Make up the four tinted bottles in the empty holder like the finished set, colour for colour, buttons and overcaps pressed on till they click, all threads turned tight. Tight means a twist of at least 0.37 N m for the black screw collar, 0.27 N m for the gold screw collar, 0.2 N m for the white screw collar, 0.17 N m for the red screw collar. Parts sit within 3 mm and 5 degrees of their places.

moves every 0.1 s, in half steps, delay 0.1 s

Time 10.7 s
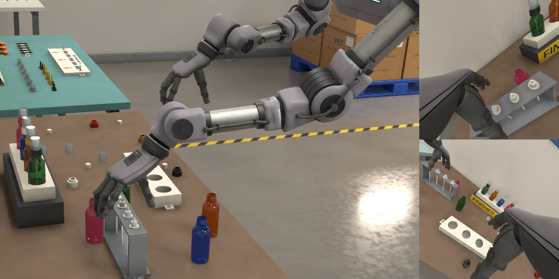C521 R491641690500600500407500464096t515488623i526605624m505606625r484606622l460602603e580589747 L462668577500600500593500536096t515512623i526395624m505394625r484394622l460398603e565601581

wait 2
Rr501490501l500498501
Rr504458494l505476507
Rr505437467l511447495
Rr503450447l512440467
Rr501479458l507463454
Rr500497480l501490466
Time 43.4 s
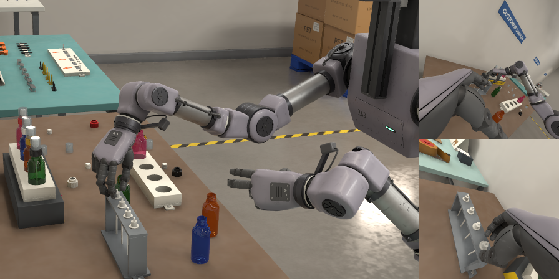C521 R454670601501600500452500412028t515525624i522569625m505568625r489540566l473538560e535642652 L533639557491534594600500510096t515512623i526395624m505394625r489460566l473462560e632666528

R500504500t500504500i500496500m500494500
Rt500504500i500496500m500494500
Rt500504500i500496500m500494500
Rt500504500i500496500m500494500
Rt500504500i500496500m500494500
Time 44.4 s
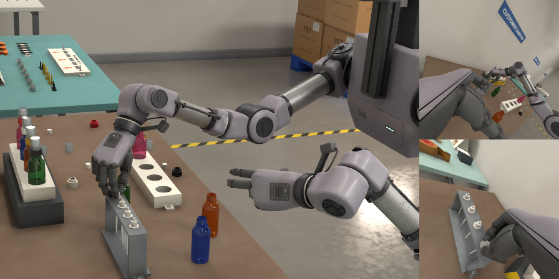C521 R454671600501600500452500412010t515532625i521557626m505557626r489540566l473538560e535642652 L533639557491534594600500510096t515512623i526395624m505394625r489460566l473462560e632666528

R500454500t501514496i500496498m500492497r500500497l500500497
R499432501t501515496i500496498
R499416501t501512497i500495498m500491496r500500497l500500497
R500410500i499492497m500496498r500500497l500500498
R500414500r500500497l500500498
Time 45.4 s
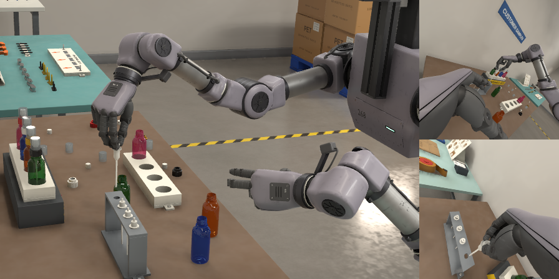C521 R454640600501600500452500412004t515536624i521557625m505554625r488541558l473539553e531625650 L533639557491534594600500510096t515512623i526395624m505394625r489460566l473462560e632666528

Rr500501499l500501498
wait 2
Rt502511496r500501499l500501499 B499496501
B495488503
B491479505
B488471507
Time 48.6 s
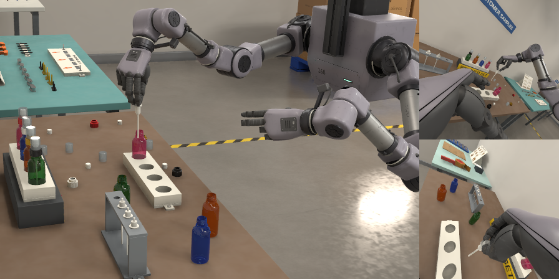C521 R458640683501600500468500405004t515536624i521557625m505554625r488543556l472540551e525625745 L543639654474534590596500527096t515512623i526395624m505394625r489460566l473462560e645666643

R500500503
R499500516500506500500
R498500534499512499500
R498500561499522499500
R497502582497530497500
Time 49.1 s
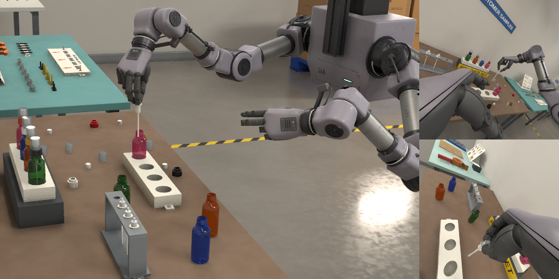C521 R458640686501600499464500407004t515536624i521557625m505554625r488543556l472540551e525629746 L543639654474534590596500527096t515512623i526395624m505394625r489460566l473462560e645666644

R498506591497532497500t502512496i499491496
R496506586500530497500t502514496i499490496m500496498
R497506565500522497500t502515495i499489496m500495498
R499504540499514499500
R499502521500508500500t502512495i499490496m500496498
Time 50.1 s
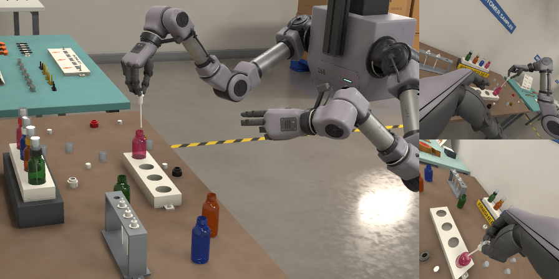C521 R457641711502600496438499421004t515536624i521557625m505553625r488543556l472540551e524646755 L543639654474534590596500527096t515512623i526395624m505394625r489460566l473462560e645666644

R500504500500500503500
R500510500
R503524500502500504500
R501536501502500504500
R500552500500500503500
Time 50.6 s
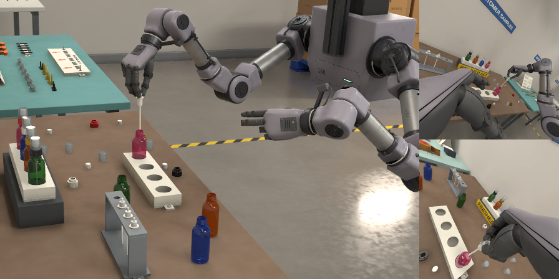C521 R457644711500600497438498421004t515536624i521557625m505554625r488543556l472540551e526649755 L543639654474534590596500527096t515512623i526395624m505394625r489460566l473462560e645666644

R500562500
R500566500
R500560500
R500550500
R500538500
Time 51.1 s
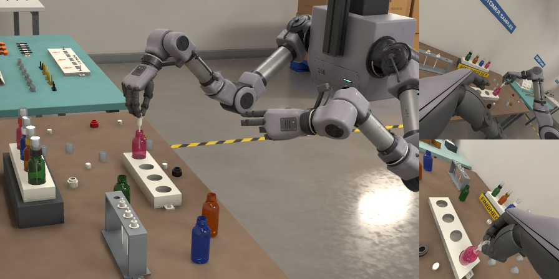C521 R457660711499600497438497421004t515536624i521557625m505554625r488543556l472540551e531658757 L543639654474534590596500527096t515512623i526395624m505394625r489460566l473462560e645666644

R500530500
R500526500
R500520500
R500514500
hold
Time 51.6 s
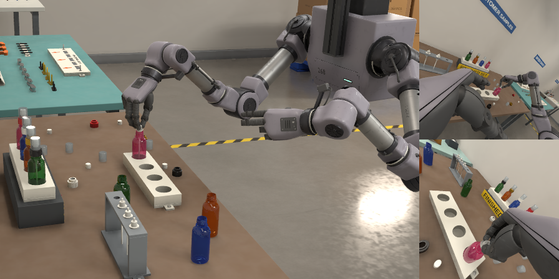C521 R457668711499600497438497421004t515536624i521557625m505554625r488543556l472540551e533662759 L543639654474534590596500527096t515512623i526395624m505394625r489460566l473462560e645666644

Rt501512496
Rt501513495i499491496m500497498
Rt501515494i499490496m500496498
Rt501512496i499492497m500497499
R500502500t501504499i500497499m500499500
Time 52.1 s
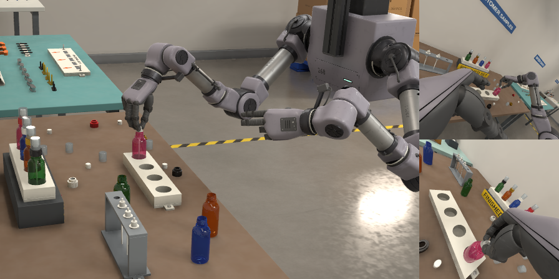C521 R457668711499600497438497421004t515537624i521557625m505554625r488543556l472540551e534663759 L543639654474534590596500527096t515512623i526395624m505394625r489460566l473462560e645666644

Rt500499500i500501500m500501500
hold
Rt500499500i500501500m500501500
Rt500499500i500501500m500502500
Rt500497500i500503500m500504501
Rt500493500i501507500m500511501r500499503l500499502
R500500500t500495500i501506500m500512501r500498506l501498505
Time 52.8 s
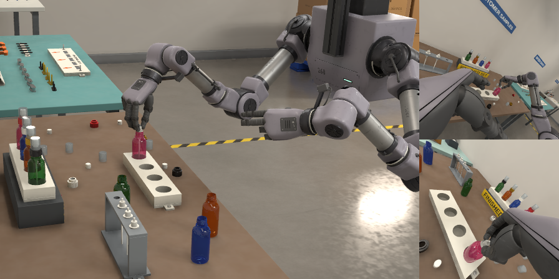C521 R457669711499600497438497421011t515533624i522561625m505556624r488542556l472540551e534663759 L543639654474534590596500527096t515512623i526395624m505394625r489460566l473462560e645666644

Rt500498500i500503500m500512501r500498506l501498506
Rm500508501r500499506l500498505
Rr500500504l500499504
Rm500498500r500500503
Rm500495500
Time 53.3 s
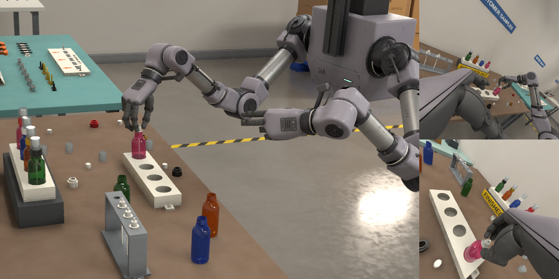C521 R457669711499600497438497421023t515529624i522565625m505570625r489540565l473537558e533663759 L543639654474534590596500527096t515512623i526395624m505394625r489460566l473462560e645666644

R500498500
R500490500
R497478503t500497500i500503500m500502500
R488470516500502500500t500493500i501506500m500506500
R474470534500504500500t500490500i501509500m500509500
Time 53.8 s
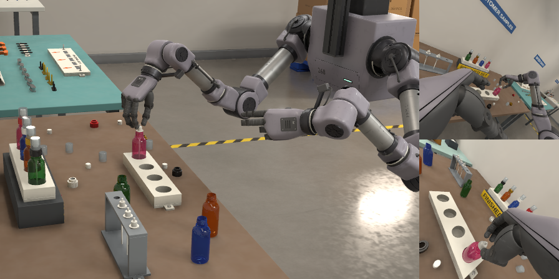C521 R456666711499600497438497421023t515528624i522567625m505566625r489540566l473537559e533662759 L543639654474534590596500527096t515512623i526395624m505394625r489460566l473462560e645666644

R457482555503506500500i501508500m500508500
R445498571503508500500
R440510586503510500500
R440514589501510499500
R441520590501510499500
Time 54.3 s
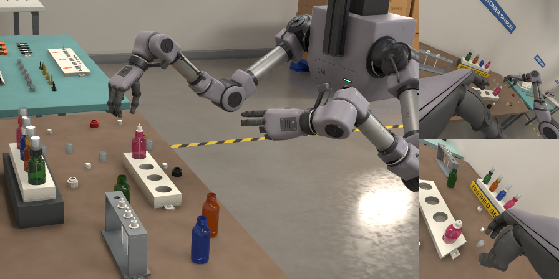C521 R443664729499600499433499426041t515519624i523576625m505575625r489540566l473537559e523659769 L543639654474534590596500527096t515512623i526395624m505394625r489460566l473462560e645666644

R445522588503510500500
R445528591501510501500
R448530591500510500500
R451534591500510500500
R454536591500512500500
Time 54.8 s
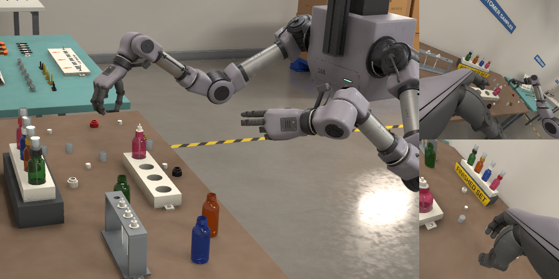C521 R428671754500600500426500433042t515519624i523576625m505575625r489540566l473537559e515658788 L543639654474534590596500527096t515512623i526395624m505394625r489460566l473462560e645666644

R455540592500512500500
R458542592500512500500
R461542589501512501500
R462542588501512501500
R466542583499510501500
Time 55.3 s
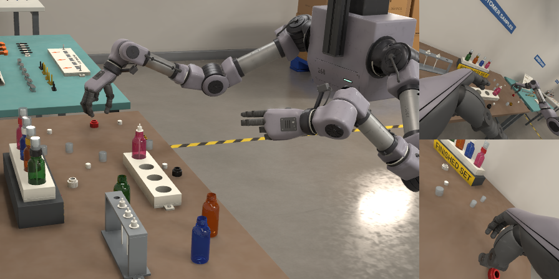C521 R416682779501600500419501441042t515519624i523576625m505575625r489540566l473537559e511656803 L543639654474534590596500527096t515512623i526395624m505394625r489460566l473462560e645666644

R472538575499510501500
R478534562501508501500
R486522539501506501500
R492512520
R496506507
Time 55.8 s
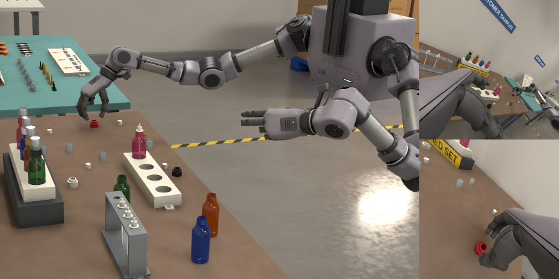C521 R410691795500600500415500447042t515519624i523576625m505575625r489540566l473537559e509652811 L543639654474534590596500527096t515512623i526395624m505394625r489460566l473462560e645666644

R499502501
R500500500
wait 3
R501508499
R501518499
R503526497
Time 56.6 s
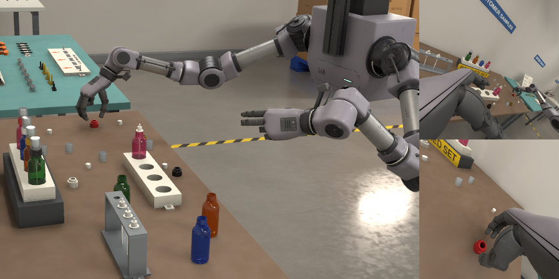C521 R409692796500600500415500448042t515519624i523576625m505575625r489540566l473537559e509652811 L543639654474534590596500527096t515512623i526395624m505394625r489460566l473462560e645666644

R503528497t500502500i500499500m500498500
R501524499t500505500i500496500m500495500
R501514499m500495500
Rt500504500i500496500m500495500
R500500500t500503500i500496500m500495500
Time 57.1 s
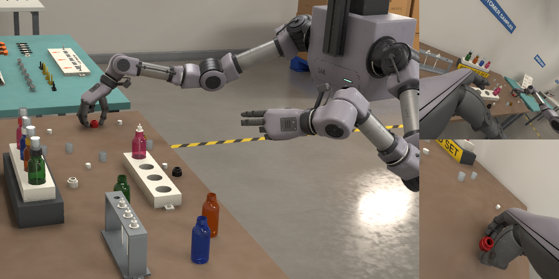C521 R410698795500600500415500447034t515523624i523573625m505571625r489540566l473537559e510653810 L543639654474534590596500527096t515512623i526395624m505394625r489460566l473462560e645666644

Rt500503500i500496500m500495500
Rt500503500i500496500m500495500
Rt500503500i500496500m500495500
Rt500501500i500496500m500499500
Rt500499500i500496500
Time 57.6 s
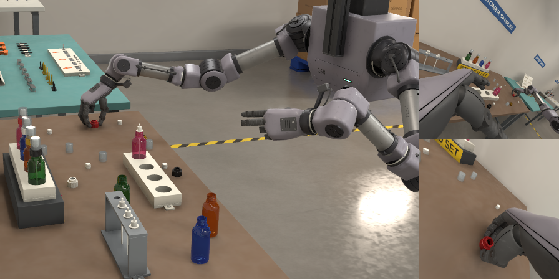C521 R410698795500600500415500447025t515526624i522567625m505565626r489540566l473537559e510653810 L543639654474534590596500527096t515512623i526395624m505394625r489460566l473462560e645666644

R500498500t500501500i500500499m500498499
R500490500t501510498i500497499m500494498r500500499l500500499
R500480500t502519495i500494498m500491497r500500497l500500498
R500458500t502523493i499491498m500490496l500500497
R500444500t502521494m500490496r500500497
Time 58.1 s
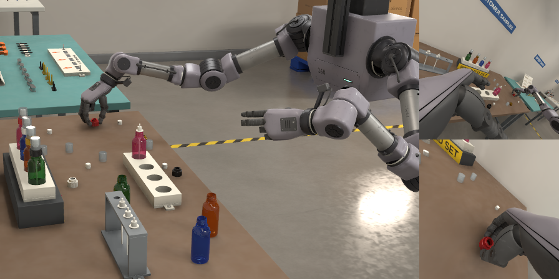C521 R410696795500600500415500448022t515527624i522565625m505563625r489540564l473537558e510653811 L543639654474534590596500527096t515512623i526395624m505394625r489460566l473462560e645666644

R499452501i499489497m500489495r500500497l500500498
R500468500l500500498
R500484500r500500497l500500498
hold
Rm500489496r500501497l500501498
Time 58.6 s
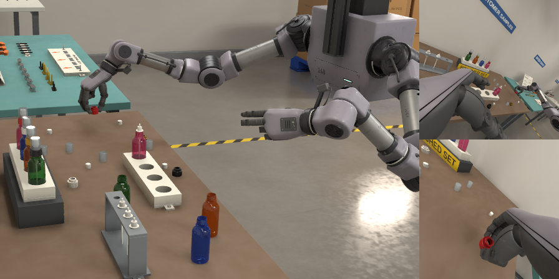C521 R410685795500600500415500448021t515528624i522565625m505563625r489540560l473537554e509651811 L543639654474534590596500527096t515512623i526395624m505394625r489460566l473462560e645666644

hold
R503500497 L499500501
R507492487500494500500r500501499l500501499 L488506508
R513484474500488500500 L471514517
R524470454500478500500 L446524529
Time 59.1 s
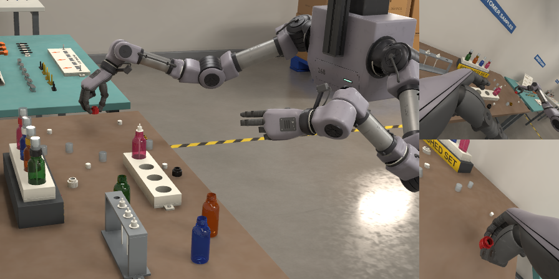C521 R411685794500600500416500446021t515528624i522565625m505563625r488541557l473539552e509651811 L543639655474534590596500527096t515512623i526395624m505394625r489460566l473462560e644667644

R534462436500470500500r500501499l500501499 L428532540
R540458428500464500500 L417536546
R542458422500462500500 L413540547
R542458419499462499500 L411540549
R544462418499462499500 L410542550
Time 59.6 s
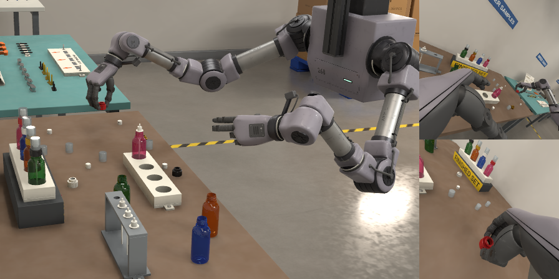C521 R420675778499600500434500425021t515528624i522565625m505563625r488543556l472540551e510653807 L523648665475534591596500527096t515512623i526395624m505394625r489460566l473462560e618679663

R544464418499462499500 L410540550
R545468419501462499500 L411540549
R544472420501462499500 L413540547
R542476419499462499500 L413540547
R542478419499462499500 L411540549
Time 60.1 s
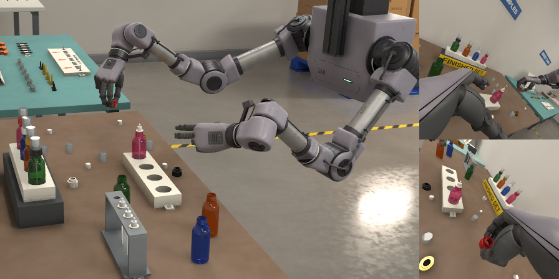C521 R432665756499600501464500407021t515528624i522565625m505563625r488543556l472540551e509651794 L499659678475534591596500527096t515512623i526395624m505394625r489460566l473462560e595678685

R544480420499462499500 L411540546
R542482419499462499500 L411542546
R544486418500462500500 L411542546
R544490420501462499500 L414540543
R544494420501462499500 L420540543
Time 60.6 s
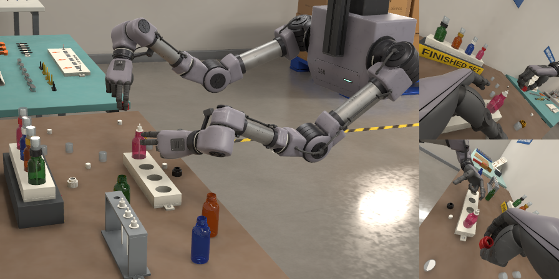C521 R444660734499600500500500400021t515528624i522565625m505563625r488543556l472540551e511646779 L474670692476534591597500526096t515512623i526395624m505394625r489460566l473462560e580667694

R540496425500466500500 L437534542
R537498431500468500500 L453530541
R530500444499472499500 L472528539
R524500457499480499500 L483524536
R513502477500490500500t501520494 L491516527
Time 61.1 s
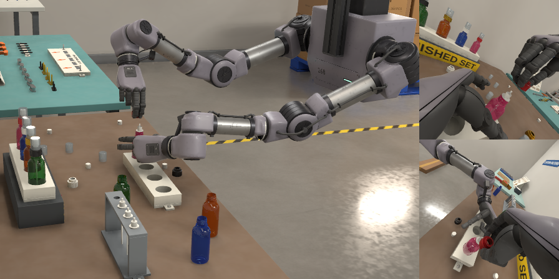C521 R455659714500600500532500405021t515528624i522565625m505563625r488543556l472540551e514637765 L459679705475534591596500526096t515512623i526395624m505394625r489460566l473462560e570653696

R507502490 L495510517
R501500499500498500500 L497506506
hold
hold
hold
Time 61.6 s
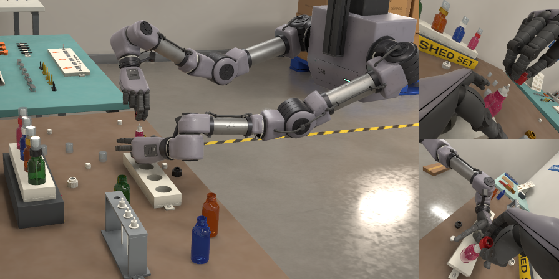C521 R457660711500600500537500407021t514528624i522565625m505563625r488543556l472540551e514635762 L457682709474534590596500527096t515512623i526395624m505394625r489460566l473462560e569652698

hold
R500510500 L501500499t500497501i500503501m500503500
R499520499 L500500497t500493501i499507501m500507500
R501530499 Lt500491501i499509501m500510500
R501536499 Lt500490500i499510500m500511500
R500534500 L501500499t500490500i499509500m500511500
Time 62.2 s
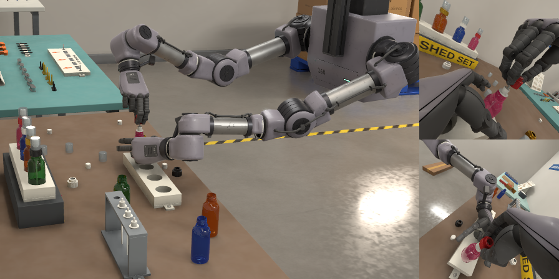C521 R457664711500600500537500407021t514528624i522565625m505563625r488543556l472540551e515638763 L457682709474534590596500527086t515504624i525403626m505402625r489460566l473462560e569652697

R500526500 Lt500489500i499510500m500511500
R499520499 Lt500494500i499509500m500505500
R499516499 Lt500494500i500503500m500505500
Lt500499500i500499500m500501500
Lt500485499i500505499m500507499r500500499l500500499
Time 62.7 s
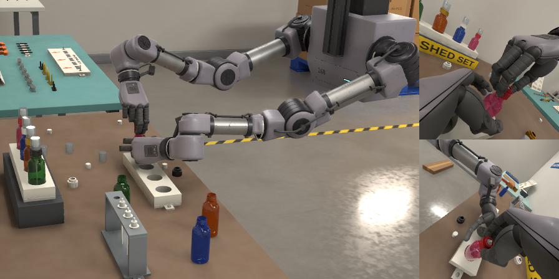C521 R457670710500600500537500407021t514528624i522565625m505563625r488543556l472540551e516640763 L457682709474534590596500527063t515493624i524416626m505414625r489460566l473462560e569652697

Lt500499500i500501500m500501500
Lt500498500i500503500m500504500
R501502501 Lt500499500i500504500m500505500
Lt500496500m500505500r500500501
R500502500 Lt500496500i500505500m500505500
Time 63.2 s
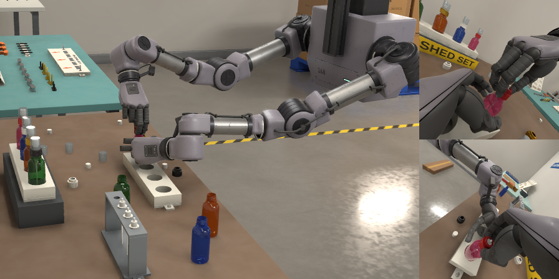C521 R457670710500600500537500407021t514528624i522565625m505563625r488543556l472540551e516640763 L457682709474534590596500527052t515487624i524419625m505420625r489460565l473462559e569652697

Lt500496500i500505500m500505500
Lt500496500i500505500
Li500505500m500505500
Lt500496500i500505500m500505500
Li500505500m500499500
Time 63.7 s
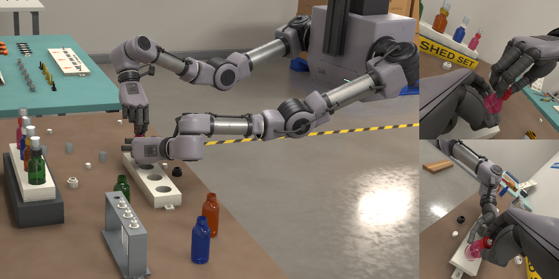C521 R457670710500600500537500407021t514528624i522565625m505563625r488543556l472540551e516640763 L457682709474534590596500527037t515480624i523428626m505428626r489460566l473462559e569652697

Lt500492499i500504499m500504499r500500499
Lt502471491i499514496m500515495r500500497l500500498
Lt505454479i498524492m500525490
Lt507449474i498528490m500527488r500500497l500500497
Lt507449473i498529489m500528487r500500497
Lr500500497l500500498
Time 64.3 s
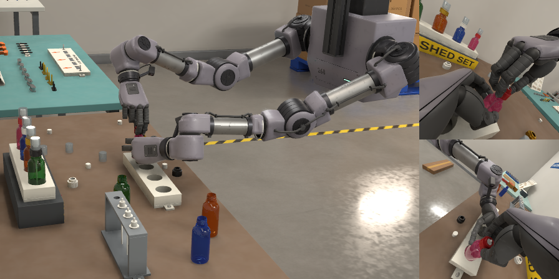C521 R457670710500600500537500407021t514528624i522565625m505563625r488543556l472540551e516640763 L457682709474534590596500527032t515476624i523429625m505429625r489460563l473462556e569652697

Lr500500497l500500498
Lr500500497l500500498
hold
R500502500500506500500t504525491i499487496m500486494r500500501 Lr500499498l500499498
R500500500500538500500t506541480i498479492m500479489
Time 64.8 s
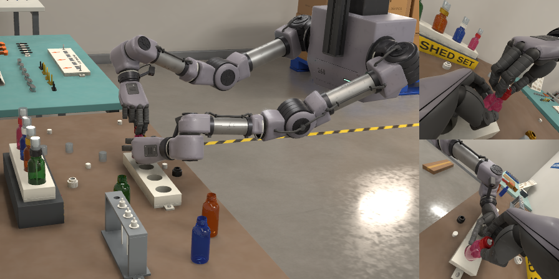C521 R457670710500600500537500407021t514528624i522565625m505563625r488543556l472540551e516640763 L457682709475534591596500527031t515476624i523430625m505429625r489460558l473462554e569652697

R503500500500572500500t508549471i498474489m500474485
R503500500500592500500t508549471i498473488 Lt508450473r500499499l500499499
R501500499500602500500t509549470i498472487m500472484
R501500499500608500500i498472488r500500499
R501500499500610500500t511549470 Lr500499499l500499499
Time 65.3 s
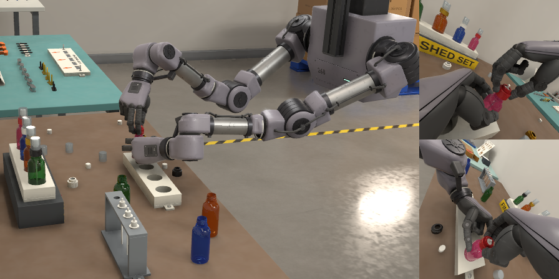C521 R457670710500600500462500407019t512530623i522564625m505563625r488543556l472540551e526658763 L457682709475534591596500527031t515476624i523430625m505429625r488458557l472461552e569652697

R500500497500608500500
R500500497501610501500
R500500497503606500500
R500500497503608500500
R499500499503608500500
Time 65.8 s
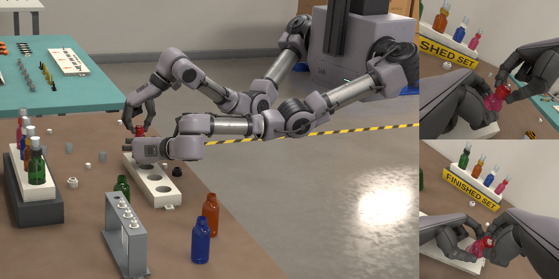C521 R457671710500600499401500485019t511530624i522564625m505563625r488543556l472540551e542662750 L457682709475534591596500527031t515476624i523430625m505429625r488457556l472460551e569652697

R500500497503606500500t513549472i498474489m500473485
R500500497501602499500t506526491i499487496m500486494
R500500497501596499500t499500500i500499500m500499500
R499500499501582499500t499500500i500501500m500501500
R499500501501544499500t500500499
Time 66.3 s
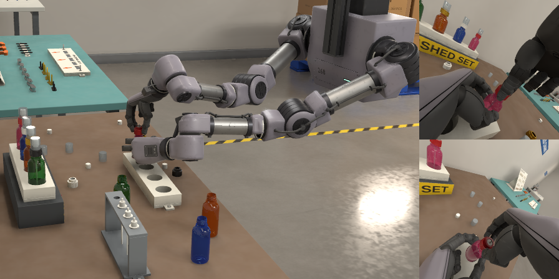C521 R456671710500600499430500571022t510527624i522565625m505564626r488543556l472540551e538645742 L457682708474534590596500527031t515476624i523430625m505429625r488457556l472460551e569652697

R501500501501514499500m500500499
Rt501500500i500501500m500500499
R500500500500500500500t502496500i501506500m500504500r500500501l500500501
R500500500t504492501i501510500m500508500r500499505l500499504
R500500500500488500500t504494500i501508500m500508500l501498505
